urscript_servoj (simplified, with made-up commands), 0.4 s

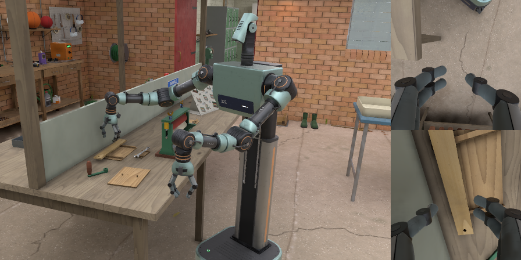R joints 20 56 66 47 -91 -130, 462 -654 106, 4 -9 -99, -34 94 -10, 58, tips 0 -38 145, 12 37 147, -12 37 147. L joints 44 -10 62 -8 -107 -54, 623 150 111, 0 0 -100, -51 86 1, 30, tips 0 24 145, 12 -23 147, -12 -23 146. Torso joints 741. Base. Camera 1509 1088 800, -68 -67 -31, -71 70 3
right: servoj([0.3416, 0.9736, 1.1534, 0.8275, -1.5860, -2.2670])
right: rq_move(138)
right: set_thumb([0.000, -0.038, 0.145])
right: set_index([0.012, 0.037, 0.147])
right: set_middle([-0.012, 0.037, 0.147])
left: servoj([0.7699, -0.1776, 1.0847, -0.1356, -1.8611, -0.9495])
left: rq_move(194)
left: set_thumb([0.000, 0.024, 0.145])
left: set_index([0.012, -0.023, 0.147])
left: set_middle([-0.012, -0.023, 0.146])
set_torso([0.741])
set_base([0.000, 0.000, 0.0000])

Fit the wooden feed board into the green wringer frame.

right: servoj([0.2376, 1.0288, 1.1516, 0.9156, -1.4952, -2.4488])
right: set_thumb([0.000, -0.038, 0.146])
left: servoj([0.7714, -0.1771, 1.0796, -0.1352, -1.8573, -0.9490])
left: rq_move(193)
